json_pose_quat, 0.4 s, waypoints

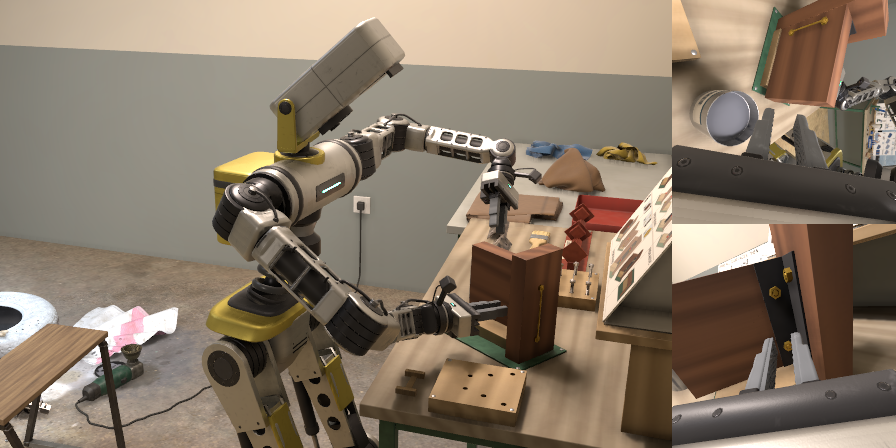R 427 148 919, 67 75 -2, 75 -67 0, 18. L 336 405 1007, 21 -74 -64, -29 -67 68, 24. Base. Camera 880 -1400 1667, -45 83 -33, 88 47 0
{"right": {"position": [0.427, 0.148, 0.919], "rotation": [0.287, -0.651, -0.292, -0.639], "gripper": 0.018}, "left": {"position": [0.336, 0.405, 1.007], "rotation": [0.396, 0.901, -0.091, 0.156], "gripper": 0.024}, "base": [0.000, 0.000, 0.000]}

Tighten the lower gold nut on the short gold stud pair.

{"right": {"position": [0.429, 0.145, 0.903], "rotation": [0.050, -0.515, -0.500, -0.694]}, "left": {"position": [0.336, 0.406, 1.006]}}
